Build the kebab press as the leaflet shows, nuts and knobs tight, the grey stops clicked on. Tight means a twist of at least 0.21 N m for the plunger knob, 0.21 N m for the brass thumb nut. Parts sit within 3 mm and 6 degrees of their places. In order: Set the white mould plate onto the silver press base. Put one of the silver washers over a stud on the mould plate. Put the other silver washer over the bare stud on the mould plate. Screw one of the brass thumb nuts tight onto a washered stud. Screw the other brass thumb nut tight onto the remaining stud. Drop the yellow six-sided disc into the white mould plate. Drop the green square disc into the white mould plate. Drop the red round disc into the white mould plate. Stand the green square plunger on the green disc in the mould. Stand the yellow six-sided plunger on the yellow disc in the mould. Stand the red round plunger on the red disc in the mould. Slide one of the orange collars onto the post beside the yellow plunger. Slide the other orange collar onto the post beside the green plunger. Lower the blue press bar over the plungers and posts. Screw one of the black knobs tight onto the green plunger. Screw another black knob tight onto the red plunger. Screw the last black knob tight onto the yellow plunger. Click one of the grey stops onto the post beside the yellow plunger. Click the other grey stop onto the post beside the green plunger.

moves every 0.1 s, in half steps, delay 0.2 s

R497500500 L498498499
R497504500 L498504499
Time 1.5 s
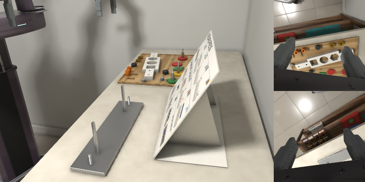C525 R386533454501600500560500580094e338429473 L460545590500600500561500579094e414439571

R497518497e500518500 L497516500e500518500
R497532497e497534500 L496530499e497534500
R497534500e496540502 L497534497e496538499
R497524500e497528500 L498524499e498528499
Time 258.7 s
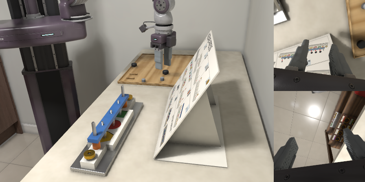C525 R379540435500600500598500522094e352439482 L524583482498600501574500567043e493465494

L572534569498576499500
L569540564498570499500
L563546556500564497500
L551550542500550497500
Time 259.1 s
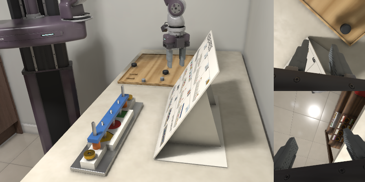C525 R379540435500600500598500522094e352439482 L539589496499600501598500519043e502472504

L540548530500538497500
L527538518500526497500
L515526508500516497500
L506514502
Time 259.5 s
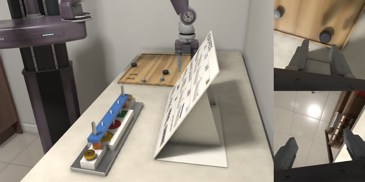C525 R379540435500600499598500522094e352439482 L550599505500600500598500481043e509485510

L502504501500502500500
L499498502
hold
hold
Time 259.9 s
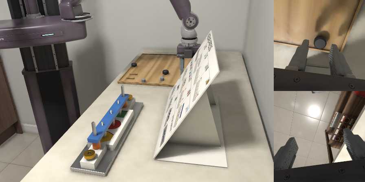C525 R378540435500600499598500522094e352439482 L552603506500600500596500473043e511489510

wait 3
L497498500
hold
hold
L498502499
L498508499
L500518497
L500526497
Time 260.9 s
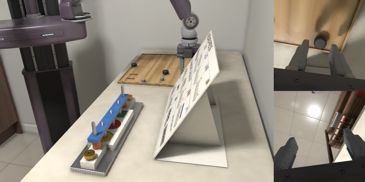C525 R378540435500600499598500522094e352439482 L552603506500600500596500474043e511489510

L500528497
L497526500
L497518500
L497512500
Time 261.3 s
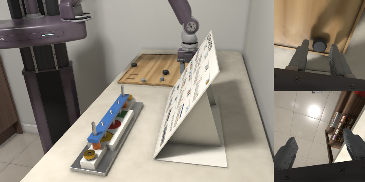C525 R379540435500600499598500522094e352439482 L552608505500600500596500474043e512494510

hold
hold
L499498502498500499460
L499498502500500500460
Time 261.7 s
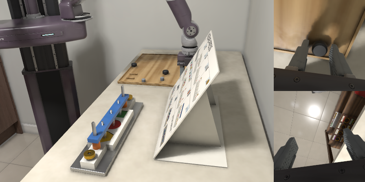C525 R378540435500600499598500522094e352439482 L552611505500600500596500474043e513496510

L497498500500500500460
L497496500500500500490
L497496500500500500490
L499498502501500498490
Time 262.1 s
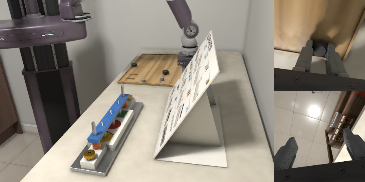C525 R379540435500600499598500522094e352439482 L553611505500600500596500474029e513497510

hold
hold
hold
hold
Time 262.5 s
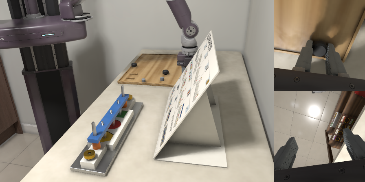C525 R379540435500600499598500522094e352439482 L553611505501600500596499474029e512496510

hold
L497486500
L494476500500498500500
L479464500500492500500
L460456497499484502500
L438446485499470502500
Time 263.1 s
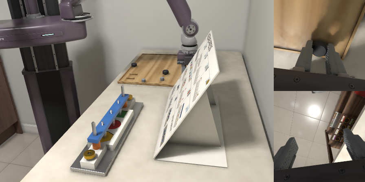C525 R379540435500600499598500522094e352439482 L552609505501600500597499474029e512494510

L420442470500460500500
L409442452502448501500
L403444441500440503500
L402448433499434504500
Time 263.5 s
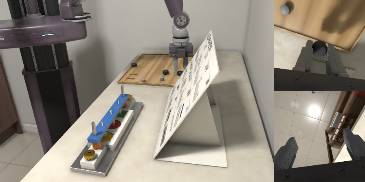C525 R379540435500600499598500522094e352439482 L541599502502600500600498493029e506480507

L403454428497432503500
L406460425499428502500
L407464421499426502500
L408466417500426503500
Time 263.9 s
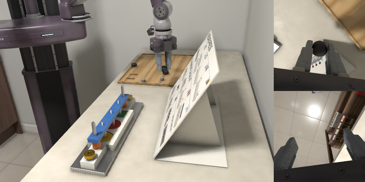C525 R378540435500600499598500522094e352439482 L522588488501600500592499538029e495467498

L410470415497426503500
L412476412499428502500
L413480408499432502500
L416486399499434502500
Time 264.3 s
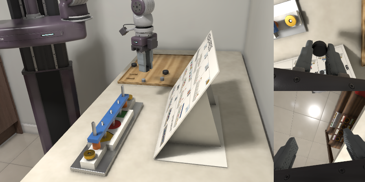C525 R379540435500600499598500522094e352439482 L503582471501600500560499580029e482459486

L421494396496436502500
L437508399496444502500
L454520407497454500500
L474536432499470502500
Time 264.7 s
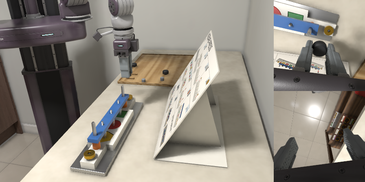C525 R378540435500600499598500522094e352439482 L486579451501600500516499599029e469458474

L489544461499484502500
L496540483
L498528496497498500500
L499514502
